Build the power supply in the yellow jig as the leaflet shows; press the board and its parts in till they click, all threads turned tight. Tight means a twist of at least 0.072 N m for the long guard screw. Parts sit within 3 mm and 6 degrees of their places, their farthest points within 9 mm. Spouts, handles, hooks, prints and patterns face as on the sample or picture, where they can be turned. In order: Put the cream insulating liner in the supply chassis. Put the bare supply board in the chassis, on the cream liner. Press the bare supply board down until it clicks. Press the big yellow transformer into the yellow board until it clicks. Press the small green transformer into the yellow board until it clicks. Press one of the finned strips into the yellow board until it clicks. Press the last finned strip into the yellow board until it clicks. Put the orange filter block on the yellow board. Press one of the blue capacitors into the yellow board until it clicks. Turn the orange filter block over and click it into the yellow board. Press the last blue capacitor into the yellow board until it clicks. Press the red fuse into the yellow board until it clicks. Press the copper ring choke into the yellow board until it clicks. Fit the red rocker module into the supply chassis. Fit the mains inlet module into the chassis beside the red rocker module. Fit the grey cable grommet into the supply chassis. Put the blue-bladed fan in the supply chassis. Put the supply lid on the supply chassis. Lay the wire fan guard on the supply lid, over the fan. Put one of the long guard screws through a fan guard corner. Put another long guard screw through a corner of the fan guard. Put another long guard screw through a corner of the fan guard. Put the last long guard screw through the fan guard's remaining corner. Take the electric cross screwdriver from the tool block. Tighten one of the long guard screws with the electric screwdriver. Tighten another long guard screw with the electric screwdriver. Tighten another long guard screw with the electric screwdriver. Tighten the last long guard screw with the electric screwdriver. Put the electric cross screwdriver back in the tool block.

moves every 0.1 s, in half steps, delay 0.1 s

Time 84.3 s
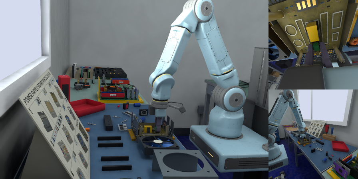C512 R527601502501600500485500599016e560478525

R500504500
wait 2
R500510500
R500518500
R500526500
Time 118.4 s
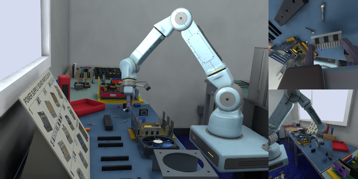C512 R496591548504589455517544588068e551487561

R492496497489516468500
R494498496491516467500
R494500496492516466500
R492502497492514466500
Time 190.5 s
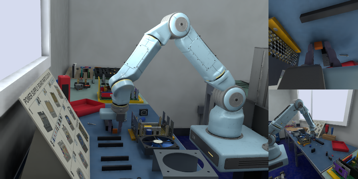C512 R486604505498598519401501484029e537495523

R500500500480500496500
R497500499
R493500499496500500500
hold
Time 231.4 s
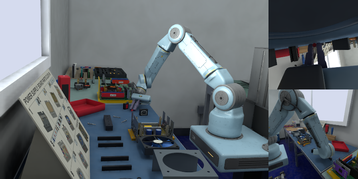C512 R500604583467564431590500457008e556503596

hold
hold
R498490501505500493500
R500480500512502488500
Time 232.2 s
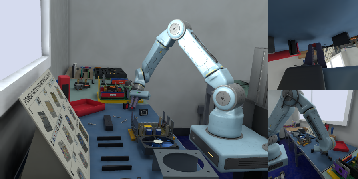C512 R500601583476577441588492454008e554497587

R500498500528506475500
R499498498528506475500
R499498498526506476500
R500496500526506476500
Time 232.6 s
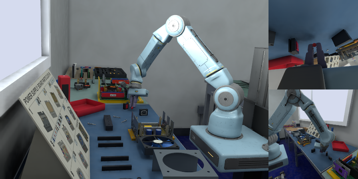C512 R500601583490590458584486448008e549493574

R498496501528506475500
R498496501529506477500
R500498500529506477500
R500498500530506479500
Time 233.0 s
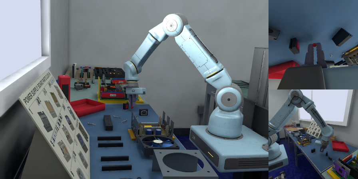C512 R500600583506597478579482441008e544492561

R500500500530506479500
R502500499530508479500
R500500500530508479500
R500500500531506481500
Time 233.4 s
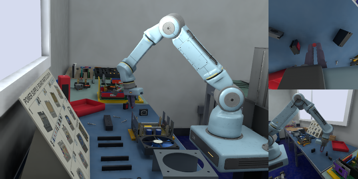C512 R500599583519598496574483435008e538494548

R500500500532506480500
R500498500531506481500
R497500499531506481500
R500500500532506482500
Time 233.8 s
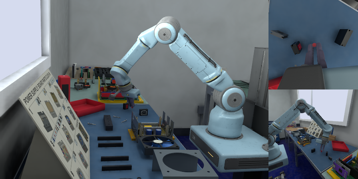C512 R500599584536592518567488427008e532499536

R499500498532506482500
R500502500530504483500e476536456
R498508501525504488500
R500510500516502492500
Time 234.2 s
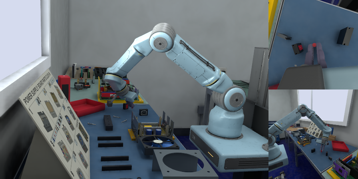C512 R500599584548580536564497423008e526507525

R500506500509502496500
R500502500
R500500500500500500500
hold
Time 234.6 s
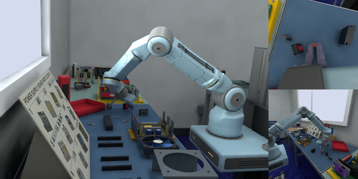C512 R500600584551576540563500422008e524511522

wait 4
R500508500
R500514500
R500516500
R500514500500500500510
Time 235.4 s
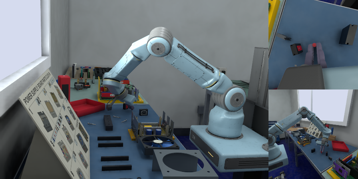C512 R500602584551576540563499422008e523512522

hold
hold
hold
hold
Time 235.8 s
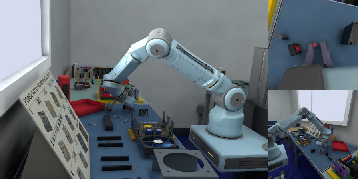C512 R500604584551576540563499422018e522513522

R498500501
R497500504498500501500
R497500504494500505500
R499498503490500512500
R501498502485500519500
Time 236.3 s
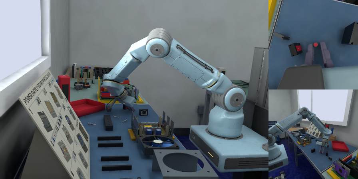C512 R500604584549578539563499422018e523512523

R503500501480500523500
R501500502479500526500
R501500502477500527500
R501500502478500524500
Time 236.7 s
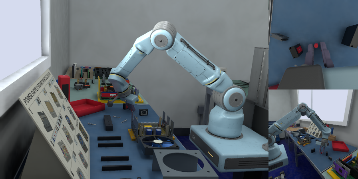C512 R500604584536589528563499422018e528504530

R501500502480500523500
R502500499483500519500
R502498499489500514500
R501500497495500507500
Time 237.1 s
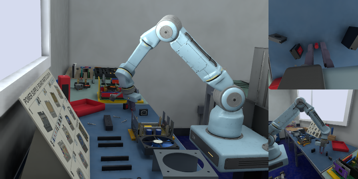C512 R500604585520597515563499422018e534497539

R503500496
hold
hold
R500500500500500500482
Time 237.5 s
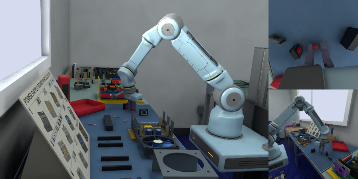C512 R501604584516598512563499422018e536495541

hold
hold
hold
hold
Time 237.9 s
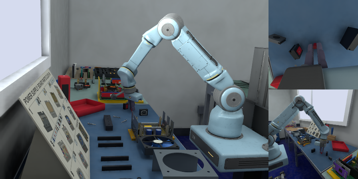C512 R501604584516598512563499422009e536495541

hold
hold
hold
R505480487500502500500
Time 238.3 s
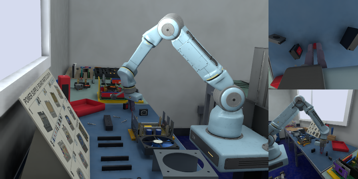C512 R501604584516598512563499422008e536495541

R510462475500504500500
R515460466500506500500
R513472467500506500500
R513480472500506500500
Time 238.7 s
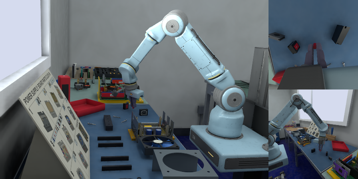C512 R502598580516598512561499421008e540491537

R513484472500506500500
R518482455500508500500
R527476436500512500500
R534476419500516500500
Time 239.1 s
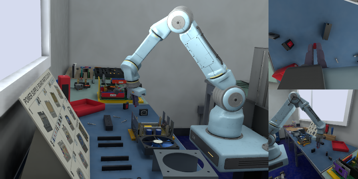C512 R505594572517598511557500418008e545487532

R539478406500518500500e553470463
R541480400500518500500e556472464
R542482399498518501500
R541486400497518499500
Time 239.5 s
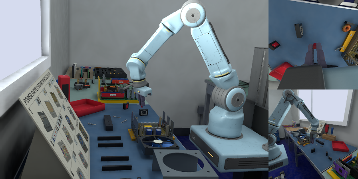C512 R513588552518598509546500411008e556481523

R542484399499518498500
R541484398500518500500
R542486399500518500500
R540488405499518498500
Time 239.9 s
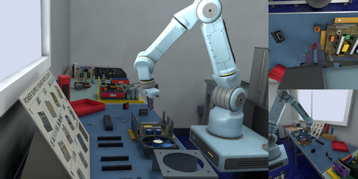C512 R521585530519598507534500406008e568476516

R535492416499516498500
R525494437500512500500
R518498455500508500500
R513502467499506498500
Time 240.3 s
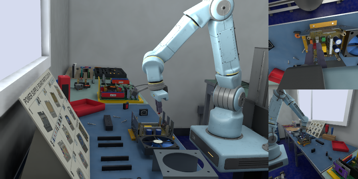C512 R528583513520598505523500403008e575474511

R514506469499506498500
R515520466500508500500
R516538464500506500500
R511550472500504500500
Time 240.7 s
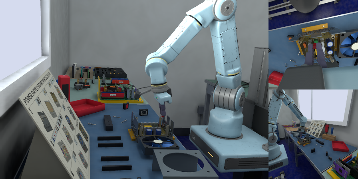C512 R531585505521598504517500402008e576475508

R506552484
R504548494498502501500
R501544497
R500526500
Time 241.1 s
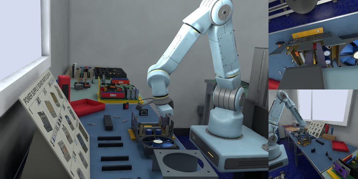C512 R533596501521598503515500401008e570479502

hold
hold
hold
hold
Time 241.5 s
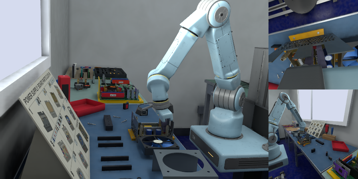C512 R533599501520598503515500401008e568481500

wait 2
R500506500
R500510500
R500512500
R500508500
